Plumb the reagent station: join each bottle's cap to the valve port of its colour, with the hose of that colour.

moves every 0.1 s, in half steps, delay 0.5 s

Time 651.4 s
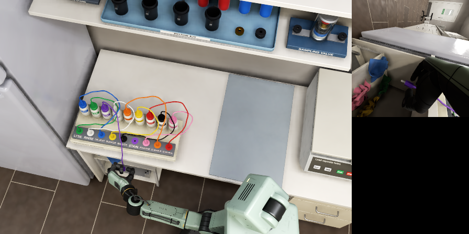C566 R427966394520546587402503521012t522534628i523578630m508552590r487549580e529926318

Rt500503500i500495500
Rt500503500i500495500
Rt501503498i501496498m500500499r500500499
Rt502513493i503488492m500500497r500500497
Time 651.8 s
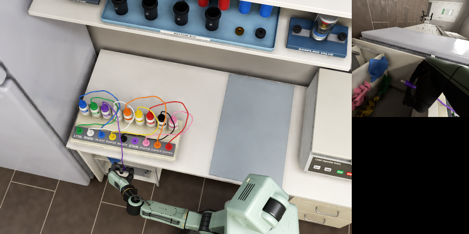C566 R428966394520546587402503521006t522537628i524572630m508552590r487549580e529926318

Rt503522487i505480485m500499496r500500496
Rt503524487i505478485m500500496
Rt503524487i504477485m500500496r500500497
Rt503524488m500500496r500500497
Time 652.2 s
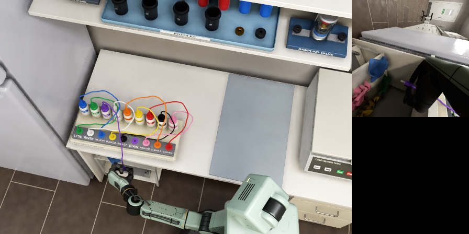C566 R428966394520546587402503521002t522539629i524568631m508552589r487549580e529926318

Rm500500496r500500497
Rt504524487m500500496r500501497
Rm500500496r500501497
hold
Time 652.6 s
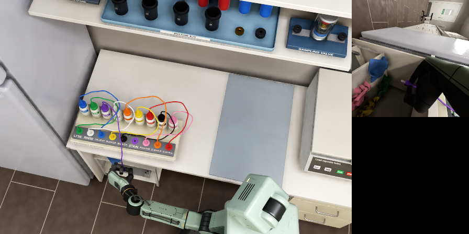C566 R428966394520546587402503521000t522541627i525567629m508552584r487549575e529926318

Rm500501497r500501497
hold
R500498500
R499486496m500501499r500501498
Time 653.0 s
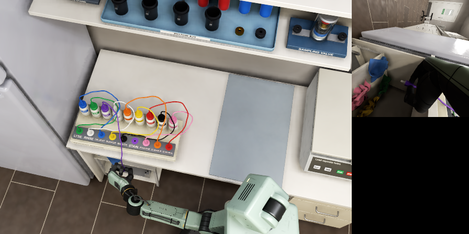C566 R428966394520546587402503521000t522541627i525567630m508552579r487549571e529926318

R498474491
R498468487
R498470489
R499482494
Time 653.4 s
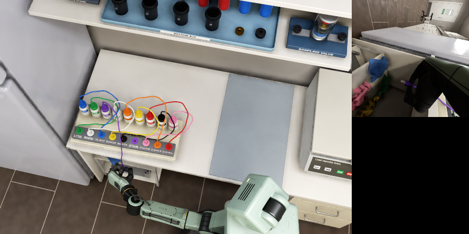C566 R427966394520546587402503521000t522541627i525567630m508553576r486550569e529926318

R498494498500502500500
hold
hold
R503486496502500500500
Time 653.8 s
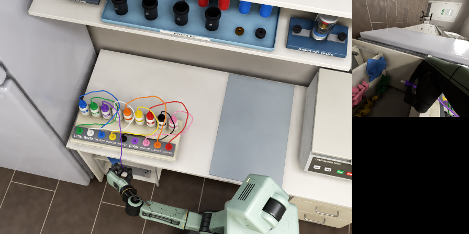C566 R427959392520546587402502521000t522541627i525567630m508554576r486551567e529927317

R504468493504502501500
R507444487508504502500
R507422483510506502500
R511408486512506500500
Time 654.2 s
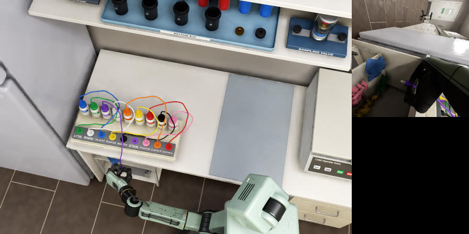C566 R427959391521546586402503522000t522541627i525567630m508554576r486551567e528927317

R516400491512508500500
R520400502514508501500
R526400515514508501500
R530402524514510501500
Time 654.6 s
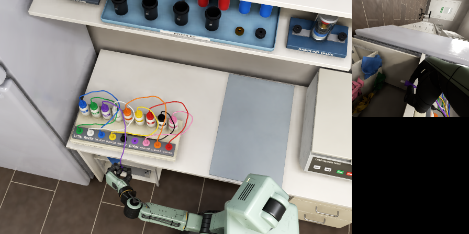C566 R428947389522542588403500524000t522541627i525567630m508554576r486551567e529927316

R531402530514510501500
R530412534514508501500
R530424536512506500500
R525450540508504502500
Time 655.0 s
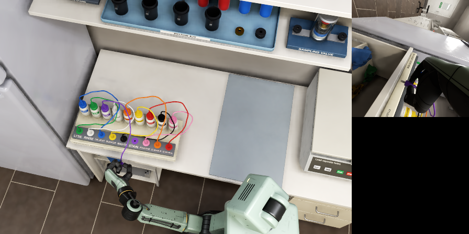C566 R433925389526533591404497529000t522541627i525567630m508554576r486551567e528927315

R519476540506504501500
R510494534
R506504524
R502504511
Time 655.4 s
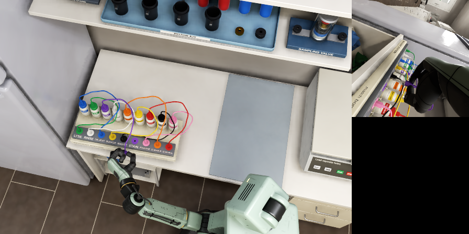C566 R440905397531525592406493534000t522541627i525567630m508554576r486551567e526926317

hold
hold
hold
hold
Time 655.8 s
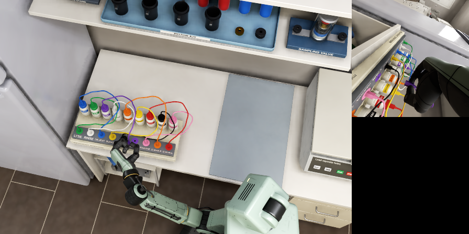C566 R442902404533523592407492535000t522541627i525567630m508554576r486551567e526926319

R500512500
R500526500
R502544500
R502556502
R502556509
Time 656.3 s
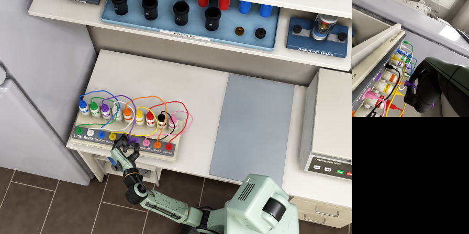C566 R442902404533523592407492535000t522541627i525567630m508554576r486551567e526926319

R503550517
R505536525
R508520532
R508508534
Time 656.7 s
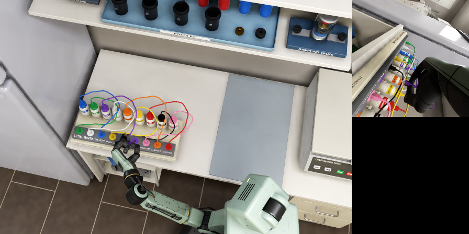C566 R443910404533523592407492535000t522541627i525567630m508554576r486551567e529927318

R506504532
R506502524
R504500513
R501498506
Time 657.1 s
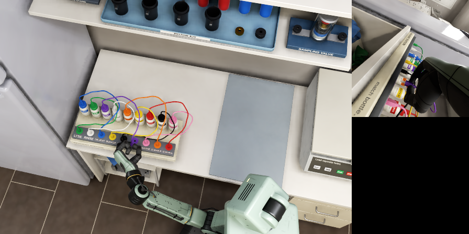C566 R443919409533523592407492535000t522541627i525567630m508554576r486551567e532927319

hold
hold
hold
R500502498
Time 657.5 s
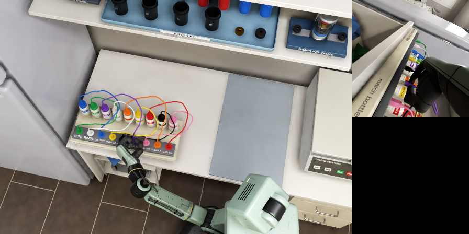C566 R445920415533523592407492535000t522541627i525567630m508554576r486551567e531927320

R500504498500500498500
R500508500
R500510500
R502510500
R502510500
